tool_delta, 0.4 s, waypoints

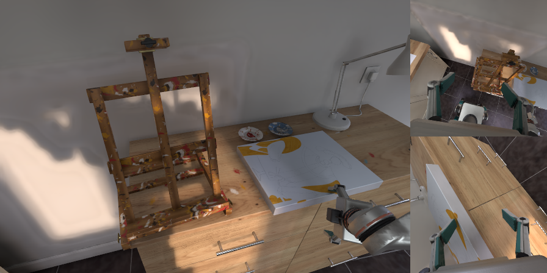R 391 598 407, 20 73 66, -18 69 -70, 121. L -204 14 300, -18 86 48, 94 0 34, 122. Camera 602, 0 60 80, 100 0 0

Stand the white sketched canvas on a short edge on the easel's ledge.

R502491498535516508479 L500500500
